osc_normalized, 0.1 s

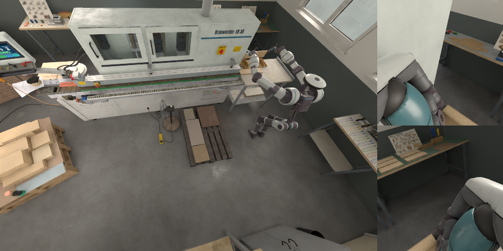R 1163 -54 1085, 46 48 -75, 70 -71 -2, 0, tips 30 54 100, 26 60 154, 9 54 93. L 1128 411 1078, 62 -32 -71, -55 -83 -10, 0, tips 30 -55 100, 25 -66 155, 9 -55 93. Base. Camera -802 1810 2396, 43 -14 -89, -15 -99 9

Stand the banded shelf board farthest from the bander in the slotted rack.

[0.000, -0.001, -0.026, 0.000, 0.000, 0.000, 1.00, 0.000, 0.000, 0.000, 0.000, 0.000, 0.000, 0.000, 0.000, 0.000, -0.004, -0.003, -0.018, 0.000, 0.000, 0.000, 1.00, 0.000, 0.000, 0.000, 0.000, 0.000, 0.000, 0.000, 0.000, 0.000, 0.000, 0.000, 0.000]
